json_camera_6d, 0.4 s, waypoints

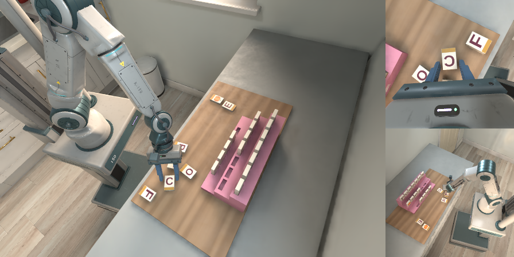R -85 174 725, 10 89 44, -99 7 9, 47. Base. Camera 718, -11 -55 -83
{"arm": {"position": [-0.085, 0.174, 0.725], "rotation": [-0.048, 0.448, -0.893, -0.994, 0.069, 0.088], "gripper": 0.047}, "base": [0.000, 0.000, 0.000]}

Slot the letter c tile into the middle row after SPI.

{"arm": {"position": [-0.085, 0.174, 0.728], "rotation": [-0.049, 0.449, -0.892, -0.994, 0.070, 0.090], "gripper": 0.026}, "base": [0.000, 0.000, 0.000]}
